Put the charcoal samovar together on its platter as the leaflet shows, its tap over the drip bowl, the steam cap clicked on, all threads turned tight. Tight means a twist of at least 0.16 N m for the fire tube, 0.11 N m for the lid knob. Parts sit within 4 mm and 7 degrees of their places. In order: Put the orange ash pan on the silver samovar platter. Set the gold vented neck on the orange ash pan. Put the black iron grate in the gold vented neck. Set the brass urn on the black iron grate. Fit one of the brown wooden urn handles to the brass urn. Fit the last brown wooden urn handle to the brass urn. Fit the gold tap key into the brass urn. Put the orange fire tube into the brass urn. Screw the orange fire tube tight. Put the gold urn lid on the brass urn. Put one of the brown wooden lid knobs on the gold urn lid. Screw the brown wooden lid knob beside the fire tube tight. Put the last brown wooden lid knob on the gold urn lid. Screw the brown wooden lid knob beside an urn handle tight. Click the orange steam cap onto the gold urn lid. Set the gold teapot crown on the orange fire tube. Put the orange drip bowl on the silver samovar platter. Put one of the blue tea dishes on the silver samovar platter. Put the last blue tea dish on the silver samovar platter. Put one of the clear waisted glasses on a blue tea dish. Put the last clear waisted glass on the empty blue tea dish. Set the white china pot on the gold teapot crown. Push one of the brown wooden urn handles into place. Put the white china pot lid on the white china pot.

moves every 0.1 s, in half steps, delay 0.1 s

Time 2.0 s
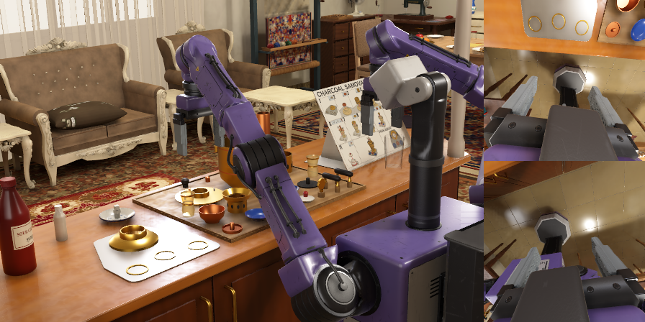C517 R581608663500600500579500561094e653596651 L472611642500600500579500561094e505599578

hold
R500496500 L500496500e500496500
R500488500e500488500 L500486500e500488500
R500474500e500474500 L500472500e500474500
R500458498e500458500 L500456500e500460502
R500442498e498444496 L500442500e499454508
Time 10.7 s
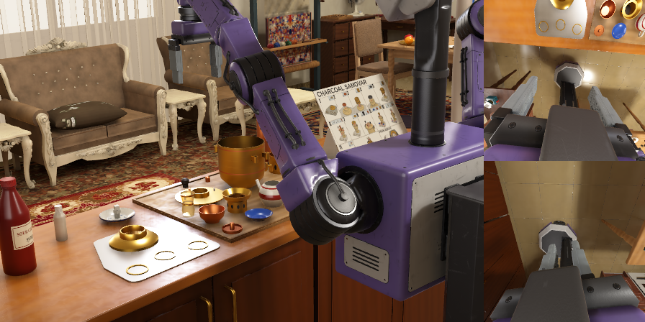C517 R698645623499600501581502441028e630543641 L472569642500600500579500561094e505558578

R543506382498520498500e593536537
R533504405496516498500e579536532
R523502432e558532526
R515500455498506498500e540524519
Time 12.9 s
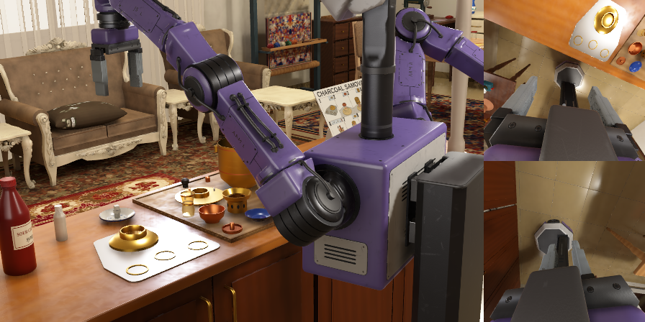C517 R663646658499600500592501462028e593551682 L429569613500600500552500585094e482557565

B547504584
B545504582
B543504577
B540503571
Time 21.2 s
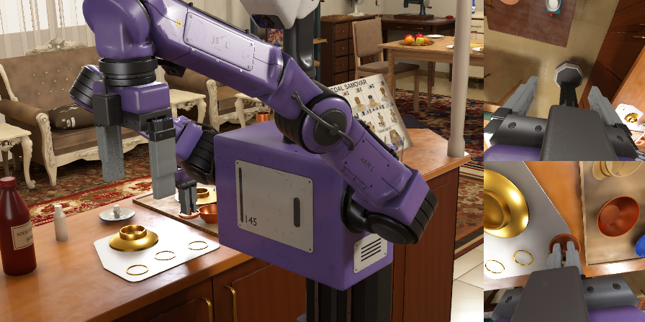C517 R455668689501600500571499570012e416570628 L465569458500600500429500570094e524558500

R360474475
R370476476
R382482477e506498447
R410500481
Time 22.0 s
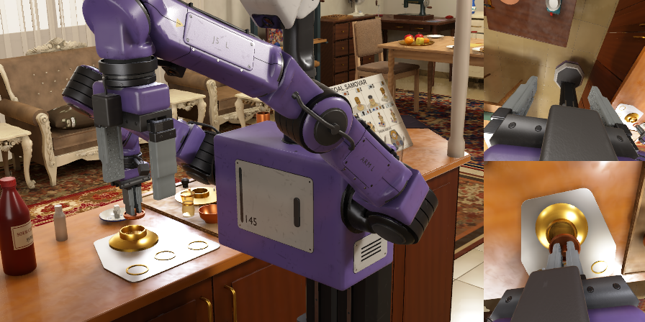C517 R421665682500600500571500570012e418568610 L465570458500600500429500570094e524558500

R500510500
R502502500
hold
hold
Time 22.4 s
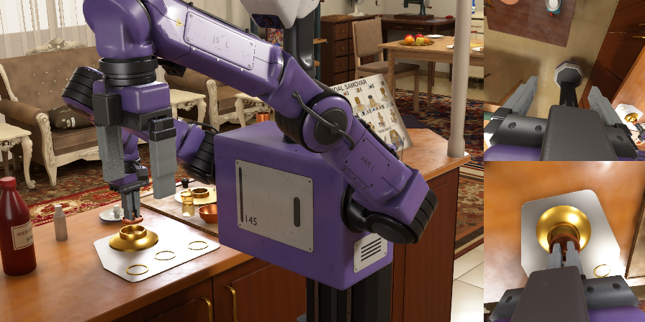C517 R420668683500600500571500570012e417568611 L465569458500600500429500570094e524558500

hold
R500502500
R500506500
R498510500
R498512500
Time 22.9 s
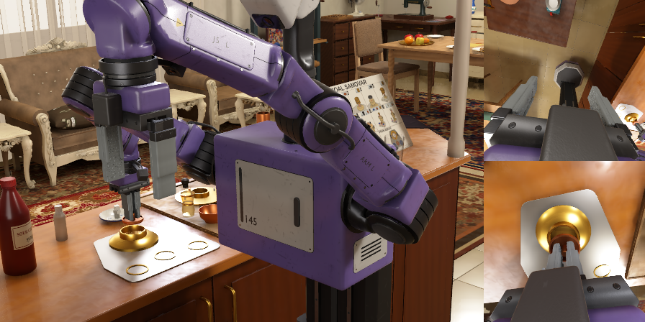C517 R421668683500600500571500570012e417568611 L465569458500600500429500570094e524558500

R498514500
R500514500
R500514498
R500514498
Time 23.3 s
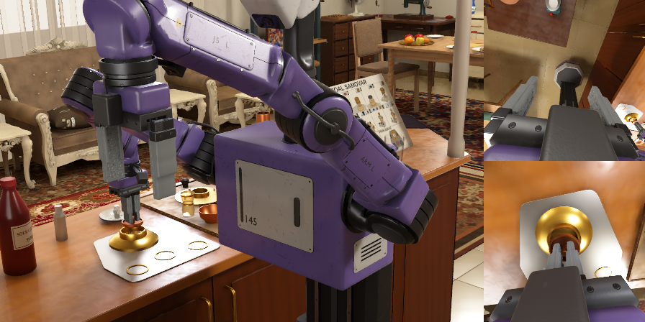C517 R420670683500600500571500570012e416569612 L465569458500600500429500570094e524558500

R498514500
R500514500
R500514500
R500516500
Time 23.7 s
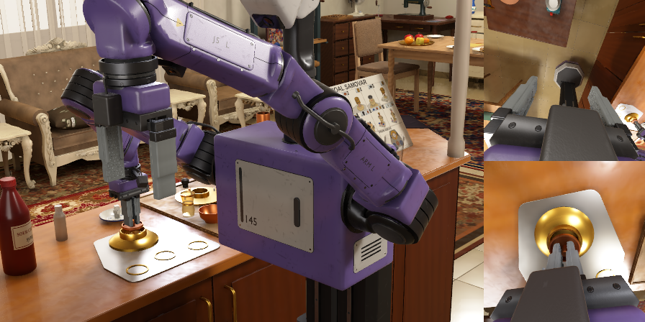C517 R420673683500600500571500570012e416570614 L465569458500600500429500570094e524558500

R500516500e492512505
R500514500
R500514500
R500514498
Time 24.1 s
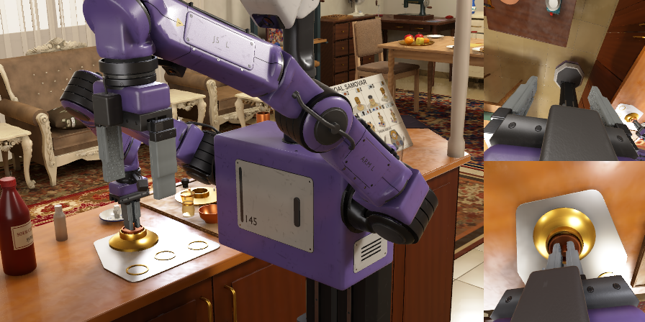C517 R420675683500600500571500570012e415571614 L465569458500600500429500570094e524558500

R500514500
R502512500
R502510500
R502510500
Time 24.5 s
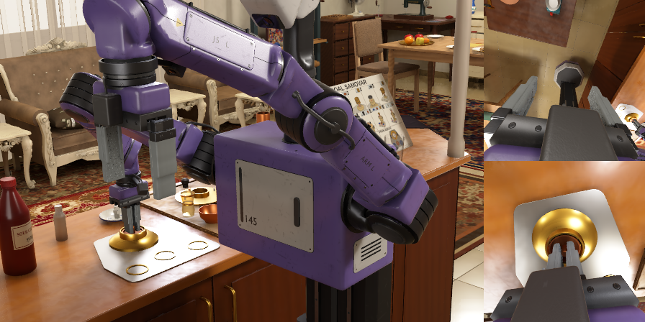C517 R420677683500600500571500570012e414572615 L465569458500600500429500570094e524558500

R500508500
hold
R500500500
hold
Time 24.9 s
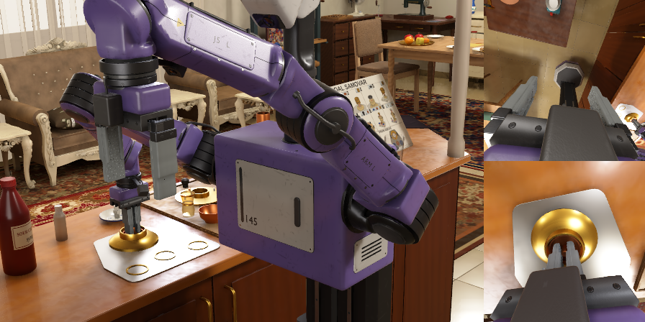C517 R420678683500600500571500570012e414572616 L465569458500600500429500570094e524558500

hold
hold
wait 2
R500500500500500500511
hold
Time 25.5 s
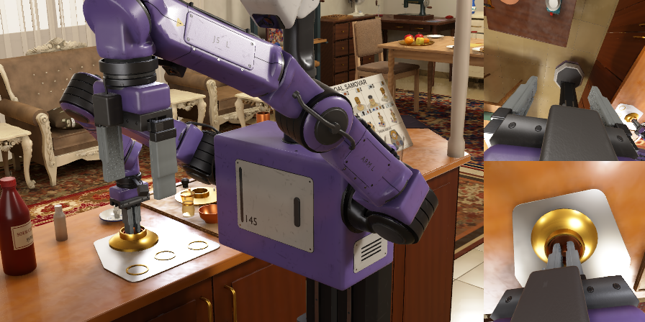C517 R420678683500600500571500570012e414572616 L465569458500600500429500570094e524558500

hold
hold
hold
R500484500
R500466500
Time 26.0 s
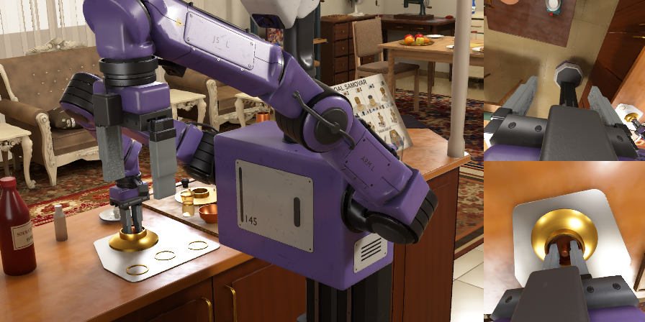C517 R420678683500600500571500570023e414572616 L465569458500600500429500570094e524558500

R502442502
R504426506500502500540
R512424523500504500540
R520432547500508500540e507488517
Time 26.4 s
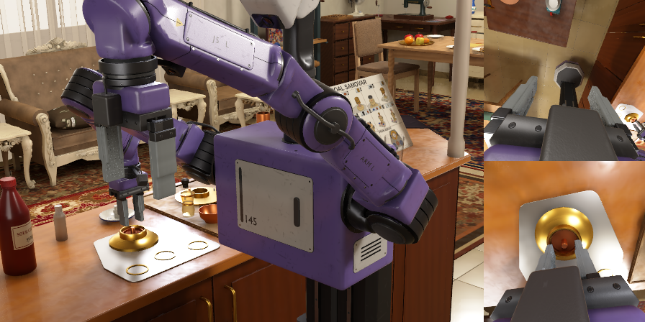C517 R420670683500600500572500570053e416569613 L465569458500600500429500570094e524558500

R530438576500510500531e500498546
R538440599500514500500e495504571
R543438615500514500500e498504584
R547436619500516500500e505504594
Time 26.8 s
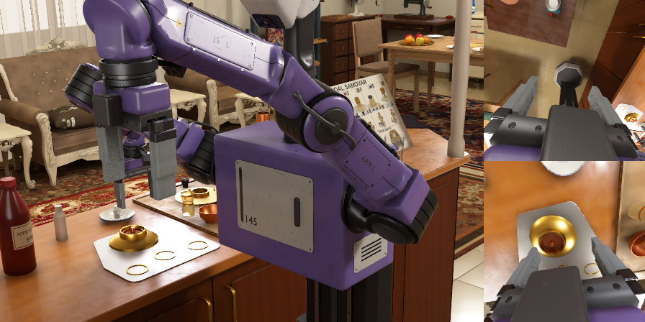C517 R424659694500600500575500566094e417568617 L465570458500600500429500570094e524558500

R549434621500516500500e509506598
R549434619500518500500
R547436617500516498500
R543440611500516498500
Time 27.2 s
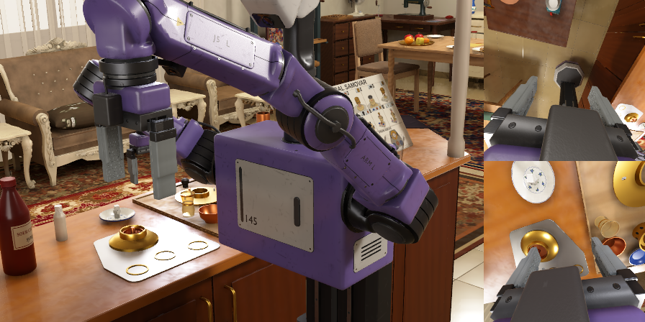C517 R432649713499600499581501559094e418568632 L465569458500600500429500570094e525557500

R537450595502512498500
R530460576502510500500
R522472552502508500500
R515478535
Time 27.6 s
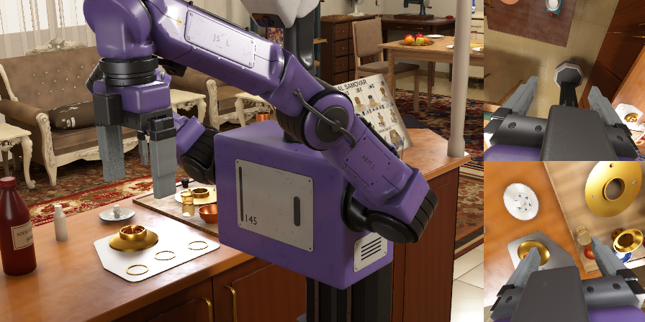C517 R437642728500600499585500553094e422569646 L465569459500600500429500570094e525557500

R510488519
R503492512
hold
R500500502
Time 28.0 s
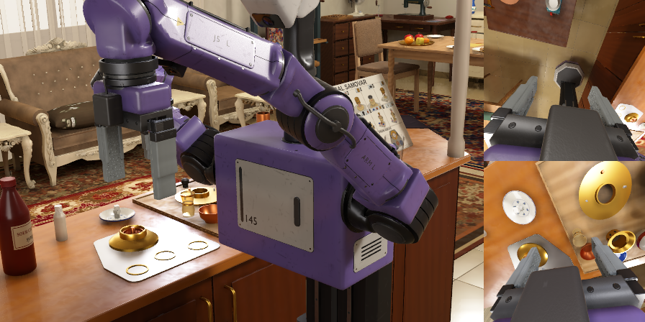C517 R439639731500600500586500552094e424570650 L465569458500600500429500570094e525557500

hold
hold
B498500500
B492500499
B482500499
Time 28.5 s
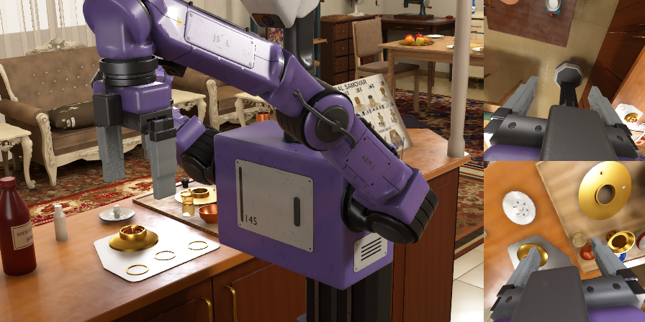C517 R439639731500600500586500552094e424570650 L465569458500600500429500570094e525557500

B470500498
B459500498
B449500497
R506500506 B441500496
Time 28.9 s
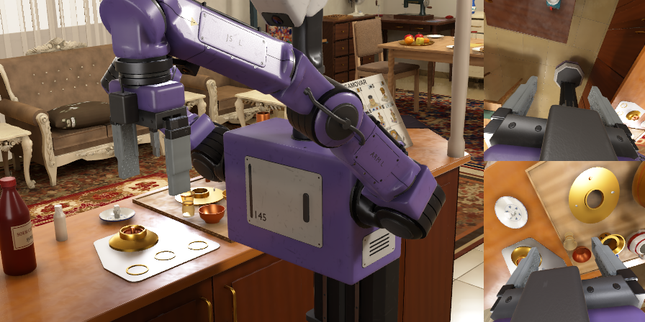C517 R446639738501600500586499551094e431570658 L471570465500600500429500571094e531557507

B435500496
B430500495
B427500495
B426500494
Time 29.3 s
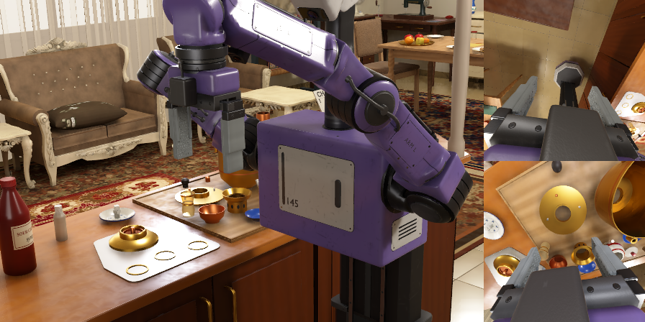C517 R466639757500600500586500550094e450570676 L488570484500600500430500571094e548557525

B427500495
B430500495
B434500495
B441500495
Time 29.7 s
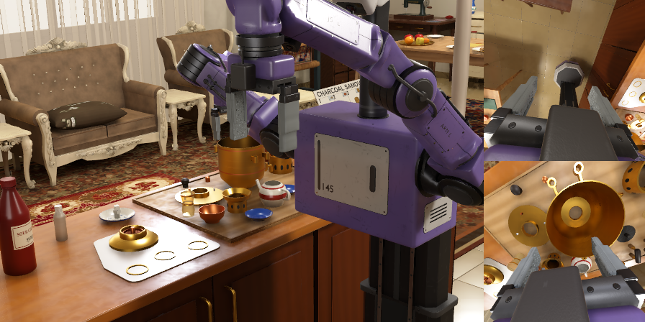C517 R489639779500600500587500549094e471570698 L508569506500600500431500572094e568557545

B449500496
B459500497
B469500497
B481500498
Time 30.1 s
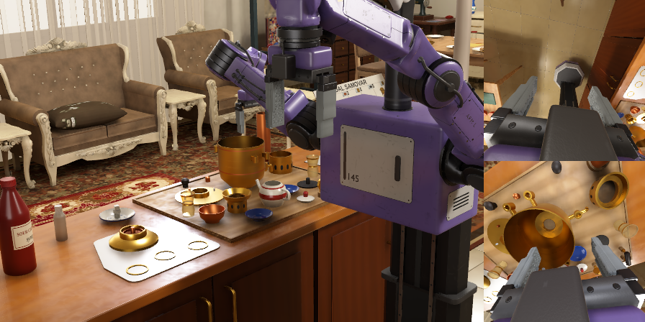C517 R506640795500600500588500548094e487570714 L522569521500600500432500573094e582557560

hold
hold
hold
hold
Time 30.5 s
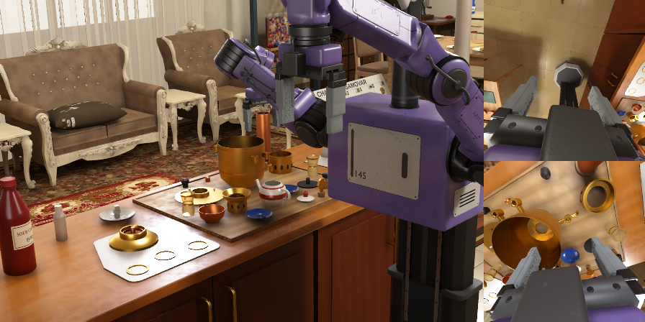C517 R510640798500600500588500548094e491570718 L525569525500600500432500573094e585557563

hold
hold
hold
hold
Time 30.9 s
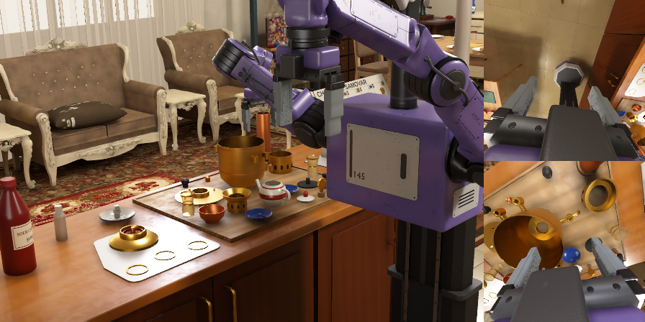C517 R509639798500600500588500548094e491570717 L524569524500600500432500573094e585557563

hold
hold
hold
hold
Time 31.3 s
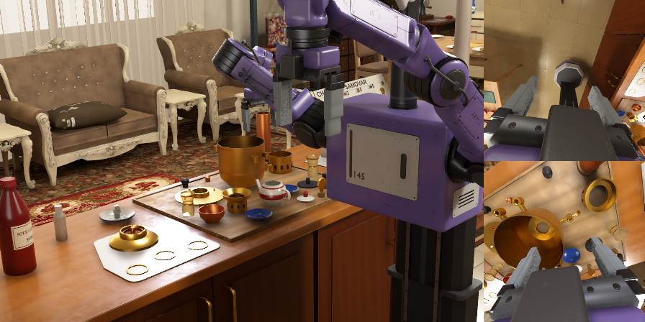C517 R509639798500600500588500548094e491570717 L524570524500600500432500573094e585557563

R511504517500502500500
R523506536500506500500e507526538
R541512567500512500500e511558567
R555518588500516500500e513596589
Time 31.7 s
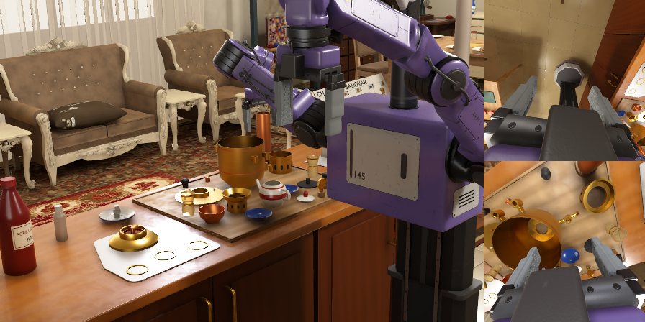C517 R510640800500600500588500547094e492571719 L524569524500600500432500573094e585557563

R555526590500514500500e507646596
R548532583500512500500e513670589
R544534571502510500500e526666578
R543542563502510500500
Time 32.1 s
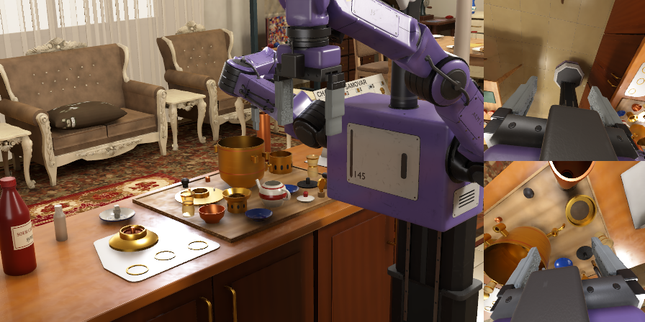C517 R518643813500600499592500540094e493589733 L525569524500600500432500573094e585557563

R542564557502508500500
R538584549500508502500
R527588534e532542526
R514576521e517518513 Le500500500
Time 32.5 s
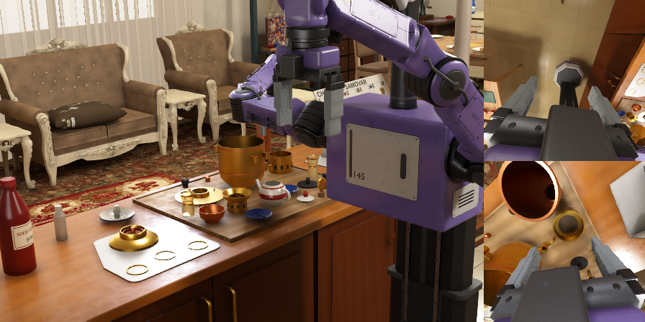C517 R524652822501600499593500536094e500608742 L524570524500600500432500573094e585557563

R505554510
R500536502502500500500
hold
hold
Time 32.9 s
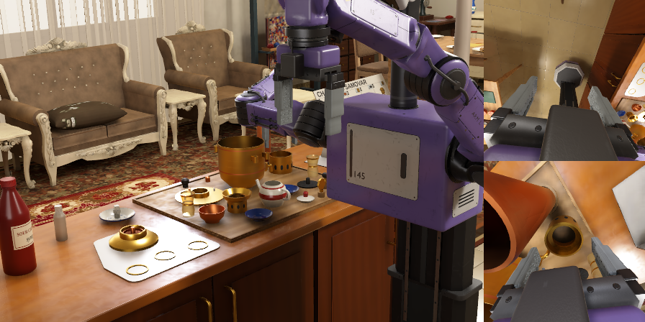C517 R526662824500600499594501534094e502611744 L524569524500600500432500573094e585557563

hold
hold
hold
R498516500
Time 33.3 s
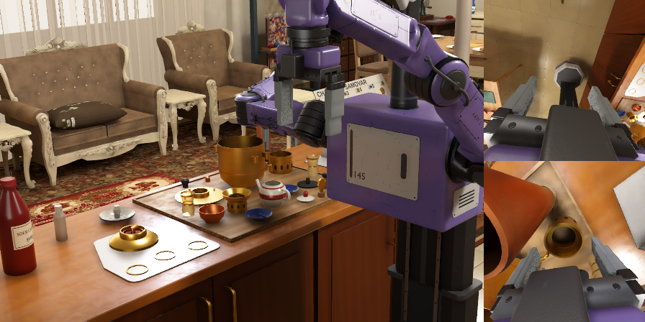C517 R526663824500600500594500534094e502610744 L524569524500600500432500573094e585557563

R498532498
R498550498
R500558500
R500560500
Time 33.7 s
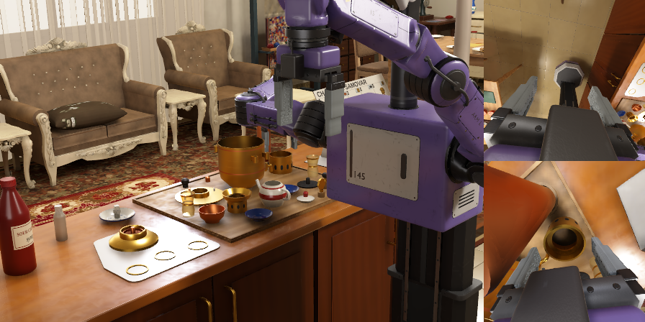C517 R525667824500600500594500535094e502611744 L524569524500600500432500573094e585557563

R500556500
R500544500
R500532498
R500518500
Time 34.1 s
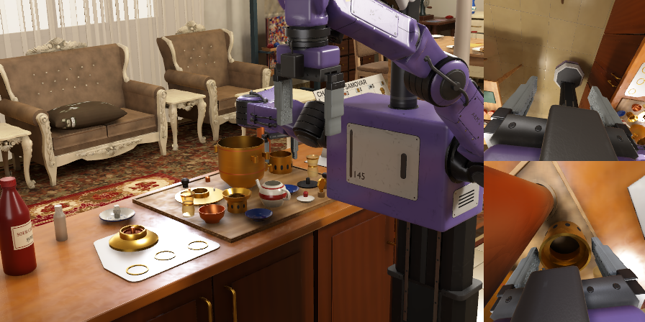C517 R525676824500600500594500535094e502612744 L524569524500600500432500573094e585557563

hold
hold
R500500500500500500496
hold
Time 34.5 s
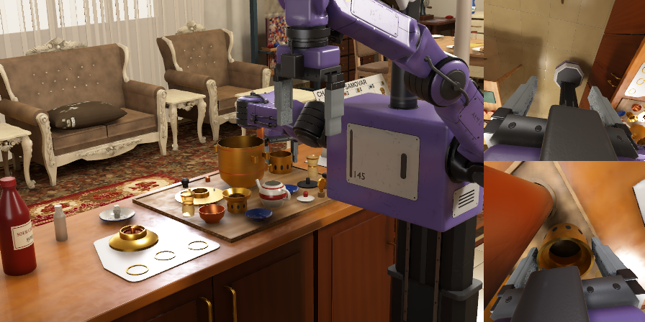C517 R525678824500600500594500534094e503613744 L524569524500600500432500573094e585557563

R502500500500500500496
hold
R502500500500500500496
hold
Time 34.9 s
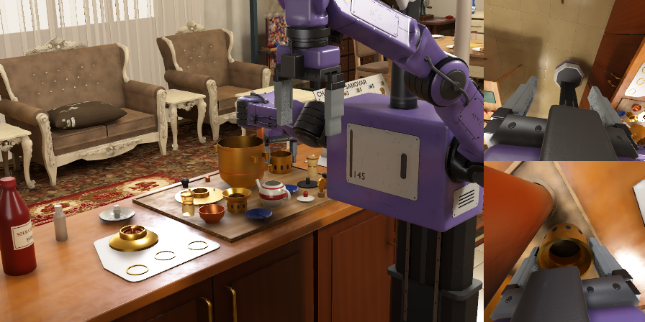C517 R525678824500600500594500534086e503613744 L524569524500600500432500573094e585557563

R500500500500500500496
hold
R500500500500500500496
hold
R500500500500500500505
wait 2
R500480500
R500456500
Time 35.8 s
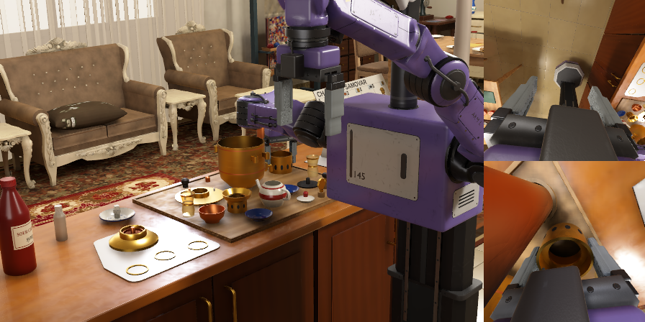C517 R525678824500600500594500534083e503613744 L524569524500600500432500573094e585557563

R500418500
R502388496
R505368484
R507366463500498500500
